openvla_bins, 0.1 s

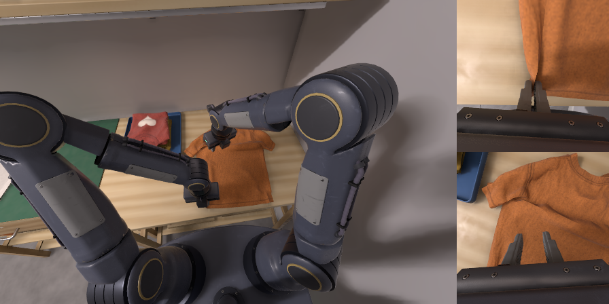R -45 -23 694, -16 36 92, 84 -43 32, 33. L -86 188 641, 1 58 82, 100 -8 5, 4. Base. Head -7 54. Camera 1451, 0 -58 -81

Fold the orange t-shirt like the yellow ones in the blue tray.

113 124 132 131 122 123 76 128 128 128 128 128 128 15 128 128 128 128 128
